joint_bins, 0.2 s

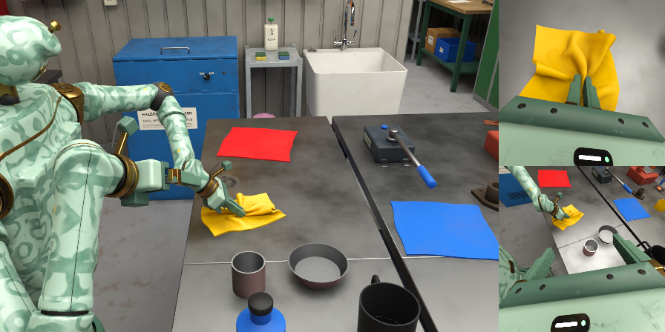R joints 53 44 -11 141 -127 106 -40, 383 -139 1212, 43 71 -56, 90 -31 30, 110. L joints 83 51 -116 115 37 -76 -55, 508 260 878, 68 11 -72, 15 -99 -1, 7. Torso joints 355. Camera 530 -854 1634, 1 88 -47, 100 -2 -2

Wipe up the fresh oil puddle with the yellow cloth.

128 128 128 128 128 128 128 255 132 140 126 117 122 153 109 16 128
